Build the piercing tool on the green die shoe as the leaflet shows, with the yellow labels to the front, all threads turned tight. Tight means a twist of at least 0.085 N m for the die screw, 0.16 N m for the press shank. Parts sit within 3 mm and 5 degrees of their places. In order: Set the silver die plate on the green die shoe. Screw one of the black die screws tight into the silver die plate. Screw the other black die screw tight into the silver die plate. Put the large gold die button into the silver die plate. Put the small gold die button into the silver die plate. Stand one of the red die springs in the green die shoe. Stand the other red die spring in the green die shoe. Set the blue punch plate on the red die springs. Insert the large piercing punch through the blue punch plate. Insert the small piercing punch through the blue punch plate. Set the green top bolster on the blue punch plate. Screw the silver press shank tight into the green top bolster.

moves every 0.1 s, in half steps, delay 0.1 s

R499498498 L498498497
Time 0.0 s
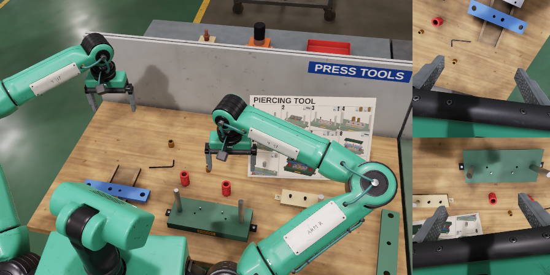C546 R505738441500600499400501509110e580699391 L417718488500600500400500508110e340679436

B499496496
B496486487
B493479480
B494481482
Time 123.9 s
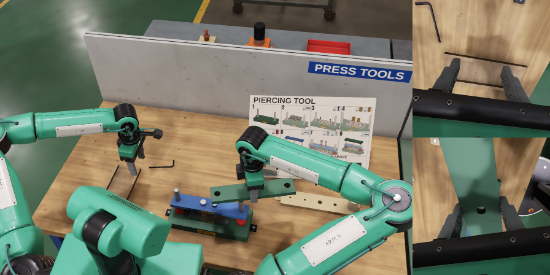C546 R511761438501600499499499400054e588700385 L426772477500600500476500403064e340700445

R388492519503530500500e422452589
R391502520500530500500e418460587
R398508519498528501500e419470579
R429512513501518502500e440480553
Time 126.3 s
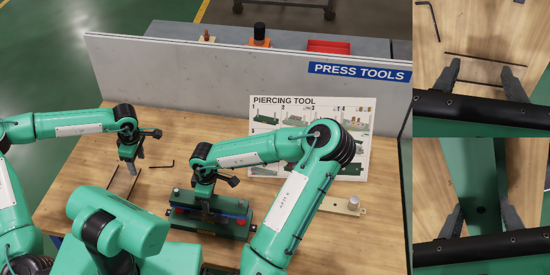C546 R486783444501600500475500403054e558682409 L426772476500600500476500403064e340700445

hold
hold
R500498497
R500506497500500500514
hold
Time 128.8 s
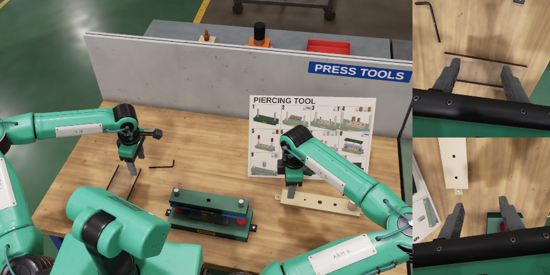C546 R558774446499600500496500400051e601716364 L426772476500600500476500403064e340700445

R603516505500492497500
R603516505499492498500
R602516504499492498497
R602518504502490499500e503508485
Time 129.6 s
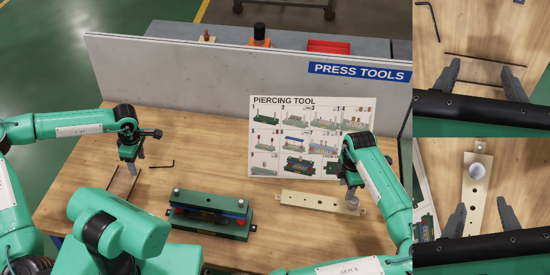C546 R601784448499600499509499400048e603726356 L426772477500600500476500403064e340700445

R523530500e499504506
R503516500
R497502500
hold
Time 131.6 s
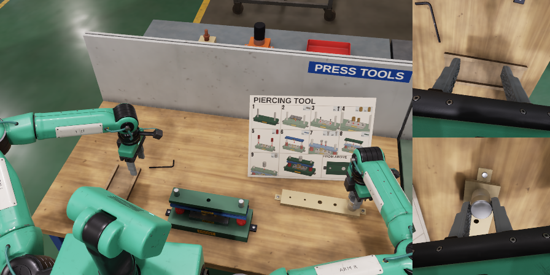C546 R604799449499600499510499401032e604728357 L426772476500600500476500403064e340700445

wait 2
R499476498
R493456498
R472448497502492499500
R446452496502480499500
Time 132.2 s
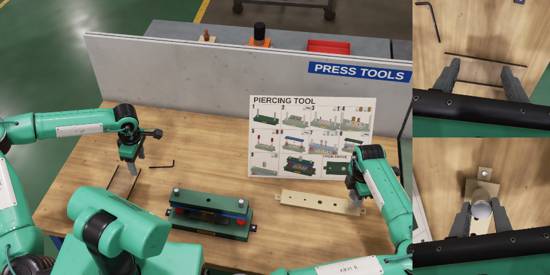C546 R603793448499600499511500401032e604728356 L427772477500600500476500403064e340700445

R419460495500470500500
R404466494500466500500e497482510
R395468493500462500500
R395466493498460501500
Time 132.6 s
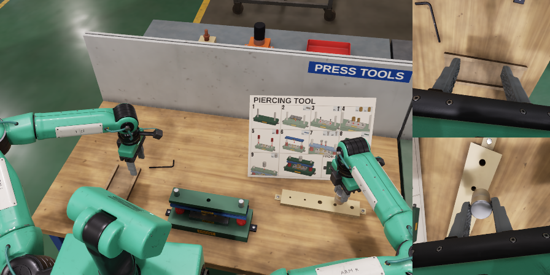C546 R586786448500600500533500405032e603725357 L426772477500600500476500403064e340700445

R395464493498462501500
R395462493500462500500
R397460492500462500500e488472537
R397460492498462501500e485464542
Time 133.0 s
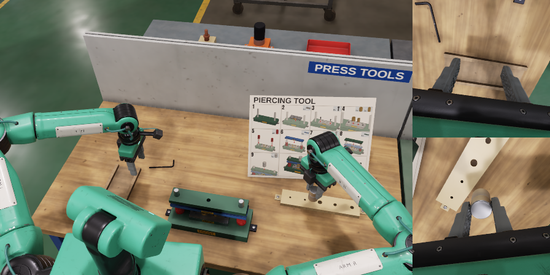C546 R564779447500600499559499419032e602721363 L426772477500600500476500403064e340700445

R397460492498462501500e481462548
R395460493498462501500
R397460495500460500500
R398460494500460500500
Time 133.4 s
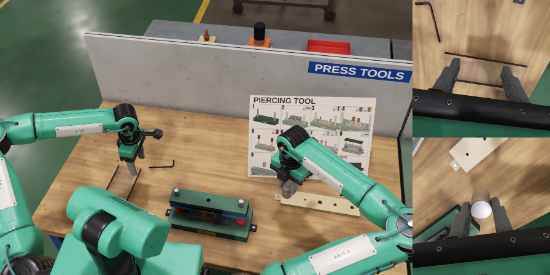C546 R542771446500600499579499439032e597713374 L426772477500600500476500403064e340700445

R395460493500462503500e466458560
R395460493500462503500e460456562
R397466492500462500500e455460566
R394476492500460500500e450466570
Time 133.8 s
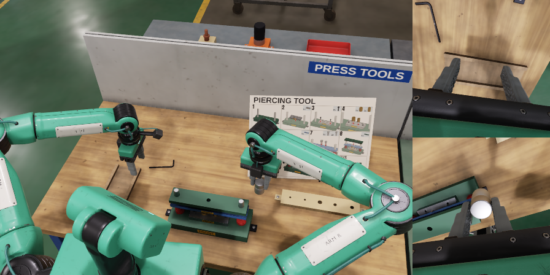C546 R518763445501600499595499468032e589704387 L426772476500600500476500403064e340700445

R395488493500462500500e446470570
R395498493500462500500e438474574
R397510492498462501500e440484573
R405516493500466503500e441494567
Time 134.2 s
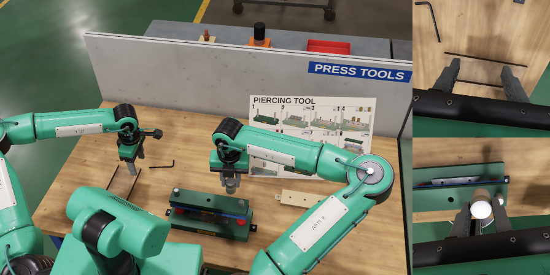C546 R499762444502600498600498493032e577698402 L426772477500600500476500403064e340700445

R432524495501476502500e457504552
R462526497501486502500e475510533
R486518496e490508516
hold
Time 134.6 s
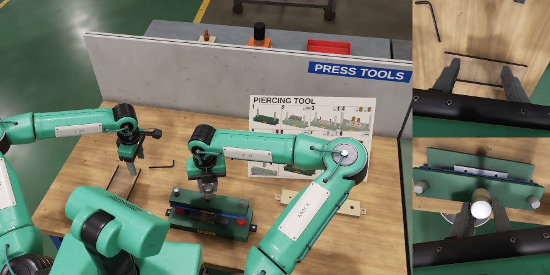C546 R486768443501600498600499509032e570699410 L426772477500600500476500403064e340700445

hold
R500496497500500500500
hold
R500500500
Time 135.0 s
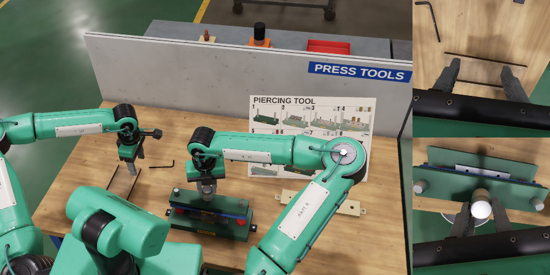C546 R486768443501600498600499509032e570699410 L426772477500600500476500403064e340700445

R502504499
R500506497
R500504497
R499504498
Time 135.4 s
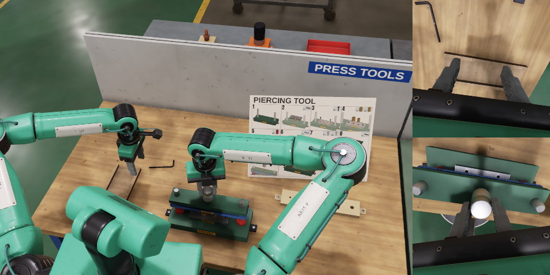C546 R487770443501600498600499509032e571700410 L426772477500600500476500403064e340700445

R499504498
R499502498
R499496498
hold
hold
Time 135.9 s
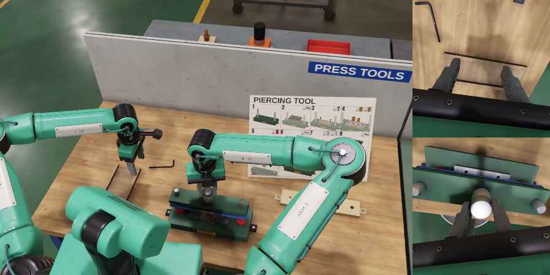C546 R487770443501600498600499509031e570700410 L426772477500600500476500403064e340700445

hold
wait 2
R499496498500546500500
R499496498502592499500
R499496498502610499500e488472494
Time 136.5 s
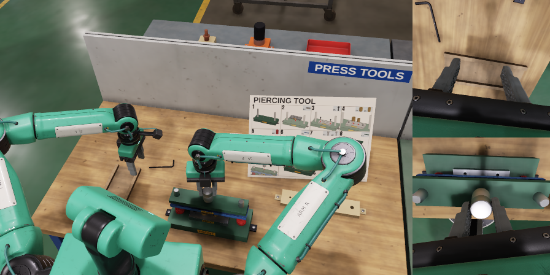C546 R486770443501600498597499475031e570699410 L426772477500600500476500403064e340700445

R499496498500602497500
R499494498500564497500
R500492497500522497500
hold
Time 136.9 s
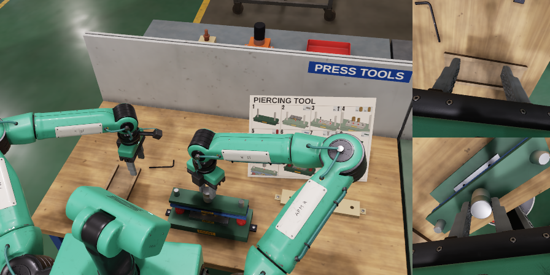C546 R486770443501600499574498433032e569695409 L426772477500600500476500403064e340700445

hold
hold
R494496502500486500510
R488500501500470500504
R482500486502462499500
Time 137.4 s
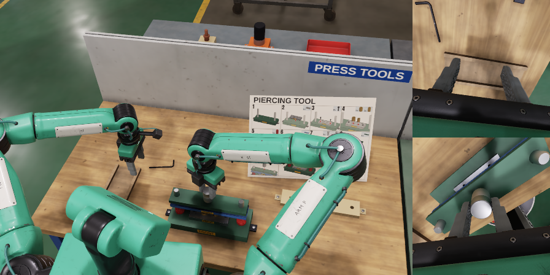C546 R486770444501600499579499438041e568696410 L426772476500600500476500403064e340700445

R481502466500462497500
R497500467500462500500
R519500482500462500500
R532500528500462500500e519518492
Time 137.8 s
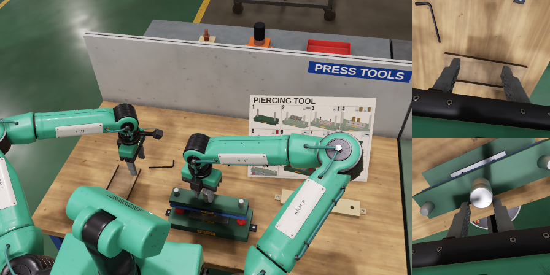C546 R485770439502600499593498462035e570697409 L426772477500600500476500403064e340700445

R523500565500462500500e502518509
R502500557500464500500
R481500518502466499500
R478498462502478499500
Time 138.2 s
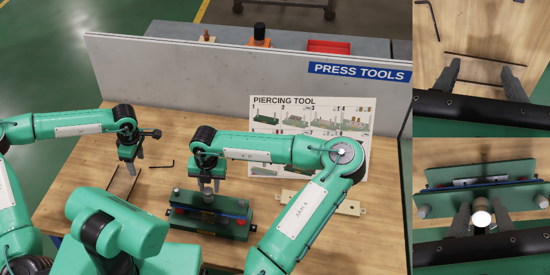C546 R487770448501600499599499490035e569700412 L426772477500600500476500403064e340700445

R490496426
R506496437
R518496478
R518500536e506506498
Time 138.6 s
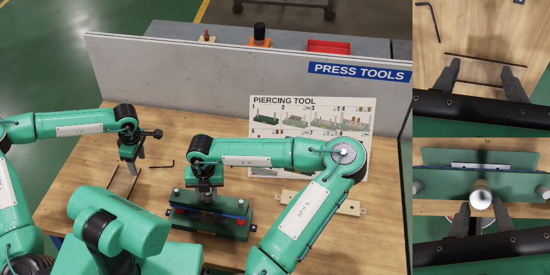C546 R487770438502600500600498497035e572699408 L426772476500600500476500403064e340700445

R508502572
R494502561
R481502518
R481498459502500499500
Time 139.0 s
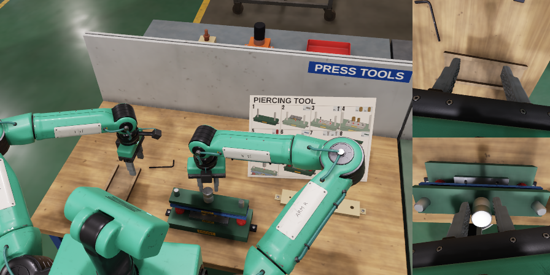C546 R486771448502600499600498496035e568700412 L426772477500600500476500403064e340700445

R493494424
R507494434
R518496478
R520500538
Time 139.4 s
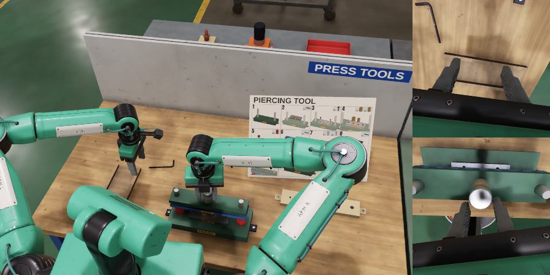C546 R487770438502600500600498497035e572699408 L426772476500600500476500403064e340700445

R507502573e486508518
R493502562e474498525
R482500516
R482498458
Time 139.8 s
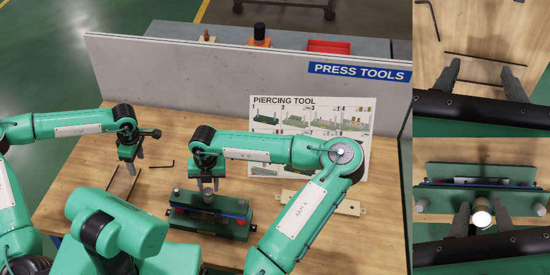C546 R487771449502600499600498497035e568700412 L426772477500600500476500403064e340700445

R491496423
R506496437
R518496481
R518498536
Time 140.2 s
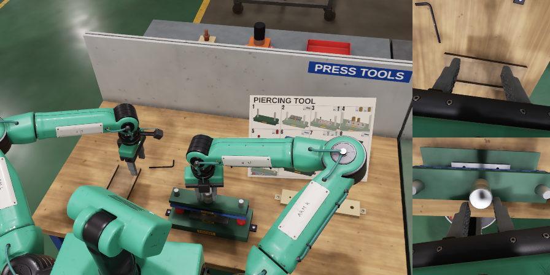C546 R487770438502600500600498497035e572699408 L426772476500600500476500403064e340700445

R507500571
R493502559e476502524
R481500518e475492520
R481496459e491488502
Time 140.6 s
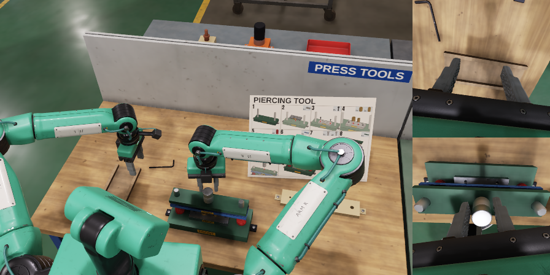C546 R486771448502600499600498496035e568700412 L426772477500600500476500403064e340700445

R492496425e512490486
R508496435
R518496478
R518498536
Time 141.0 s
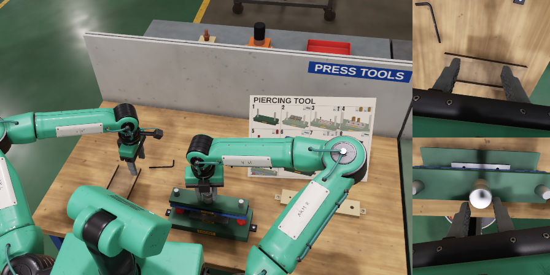C546 R487770438502600500600498497035e572699408 L426772476500600500476500403064e340700445

R508502572
R493502559
R481500515
R481496459
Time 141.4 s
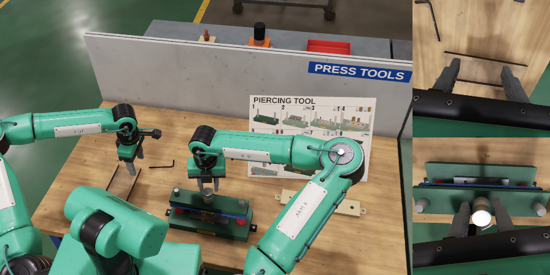C546 R486771449502600499600498497035e568700412 L426772477500600500476500403064e340700445

R492496428e506486485
R499496457
R506496508
R507498525
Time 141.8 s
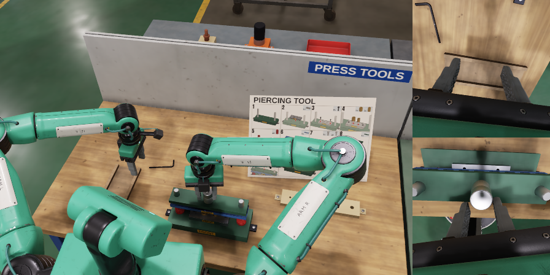C546 R486770441502600500600498497036e570699410 L426772476500600500476500403064e340700445

hold
hold
hold
hold
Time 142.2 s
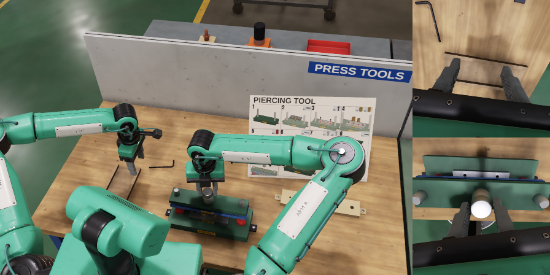C546 R487770443502600500600498496035e570699410 L426772477500600500476500403064e340700445

hold
R492500499
R486502496500498500500
R490500477
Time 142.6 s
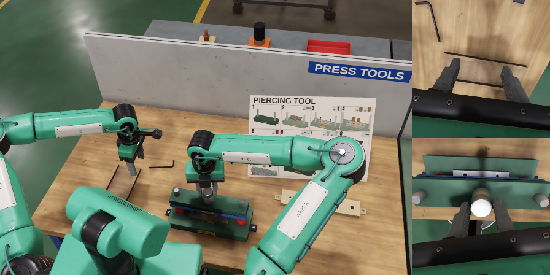C546 R486770443502600500600498496037e569699411 L426772477500600500476500403064e340700445

R493500459
R507498467
R519498492
R520498538
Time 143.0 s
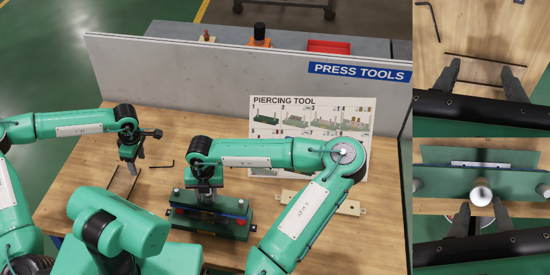C546 R487770438502600500600498497035e572700408 L426772476500600500476500403064e340700445

R506500569e485506520
R493500559
R481500515
R481498459
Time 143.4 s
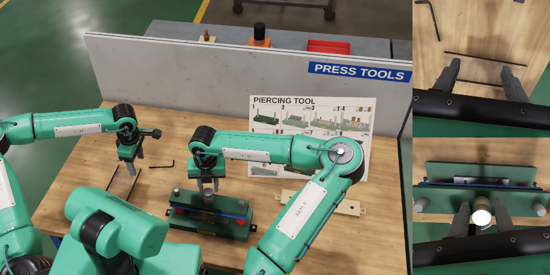C546 R487771449502600499600498497035e568700412 L426772477500600500476500403064e340700445

R492496425
R508496435
R518496478
R518498536
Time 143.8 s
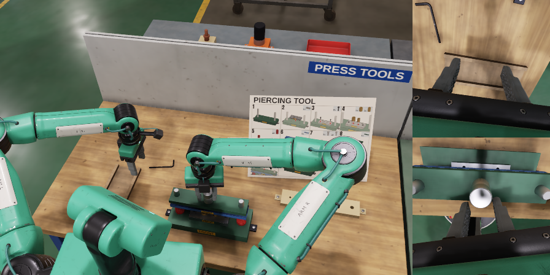C546 R487770438502600500600498497035e572699408 L426772476500600500476500403064e340700445

R506500572
R493502559e474500525
R482500519
R481498459
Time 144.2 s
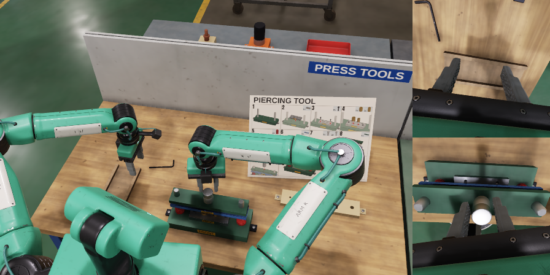C546 R487771449502600499600498497035e568700412 L426772477500600500476500403064e340700445

R491496423
R507498431
R519496475
R517498535
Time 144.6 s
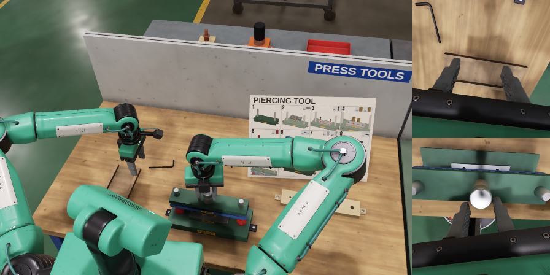C546 R487770438503600501600497498035e572699409 L426772476500600500476500403064e340700445

R509502569
R500502546e486502514
R495502494e492494503
R496500475e497494500
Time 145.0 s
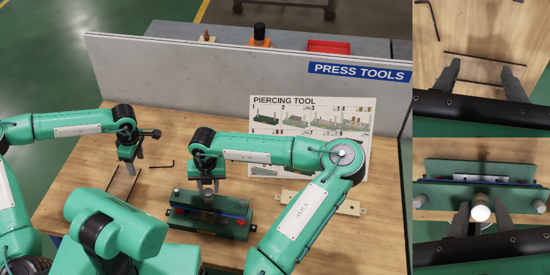C546 R487771446502600499600498498036e570700410 L426772477500600500476500403064e340700445

R496498482
hold
hold
hold
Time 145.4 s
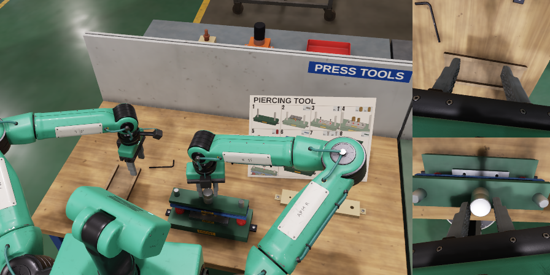C546 R487771443502600500600498497035e570700410 L426772476500600500476500403064e340700445

hold
R500498497
hold
hold
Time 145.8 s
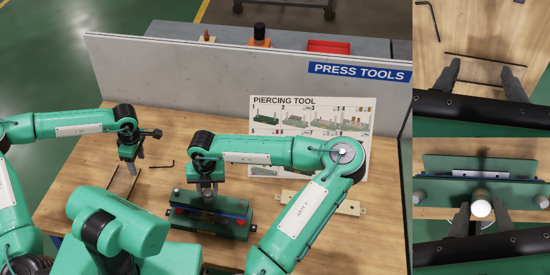C546 R487771443502600500600498497035e570700410 L426772477500600500476500403064e340700445

hold
R500500497500500500465
hold
hold
R502498499
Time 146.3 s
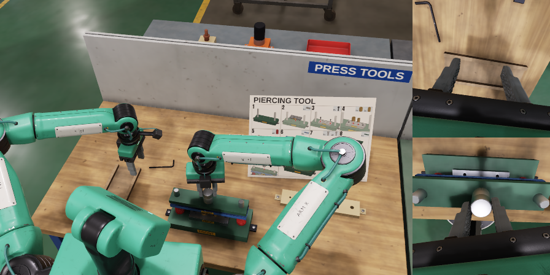C546 R487771443502600500600498497031e570700410 L426772477500600500476500403064e340700445

R502498499500510500500
R500498497500528500500
R502498499502542499500
R502498499502546499500
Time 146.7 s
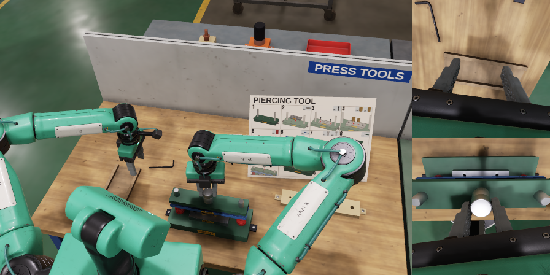C546 R487771443501600499598499481032e570699410 L426772477500600500476500403064e340700445

R500498497500488500500
hold
hold
hold
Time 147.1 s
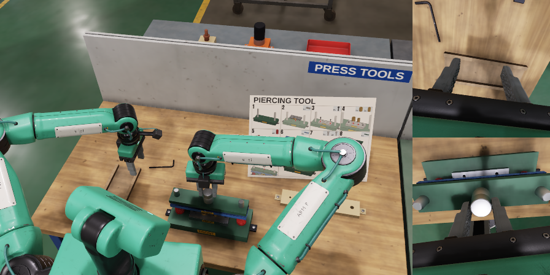C546 R487771443501600499599499486032e571700410 L426772477500600500476500403064e340700445

hold
R500498497500510500500
R500498497500522500500
R500498497500528500500
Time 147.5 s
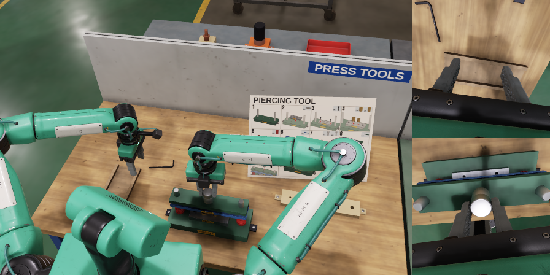C546 R487771443501600499598499479032e571700410 L426772477500600500476500403064e340700445

R500498497500528500500e494490499
R502498499500518500500
R502498499500508500500
hold
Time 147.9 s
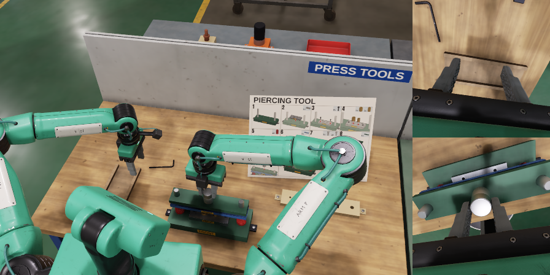C546 R486771443501600499594499467032e570698410 L426772477500600500476500403064e340700445

hold
R502498499502520499500
R502498499502540499500
R500498497499548498500
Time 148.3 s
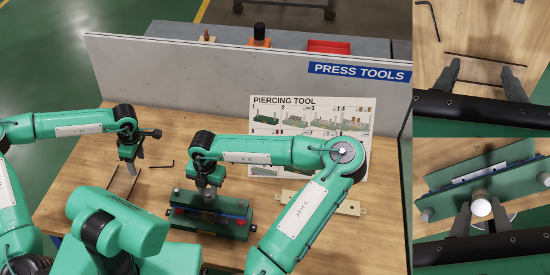C546 R486771443501600500589499454032e570697409 L426772477500600500476500403064e340700445

R500498497499546498500
R502498499500530500500
hold
hold
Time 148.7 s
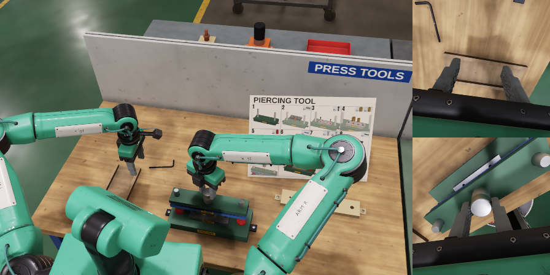C546 R486771443501600499577499436031e570696409 L426772477500600500476500403064e340700445

R500498497502500499515
hold
hold
R500500497
